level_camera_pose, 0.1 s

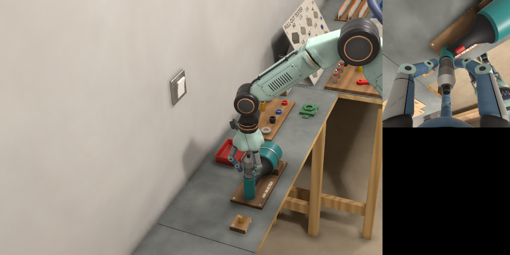R 99 1031 1341, -1 100 1, 100 1 -5, 38, tips 0 -27 146, 23 14 147, -23 13 146. Base. Camera 1983, -4 54 84, 100 8 0
R525758585499600501600501495038t500500500i500500500m500500500 B500500500

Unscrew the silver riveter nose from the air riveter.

R525758585499600501600501496028t500505500i495497500m504498500
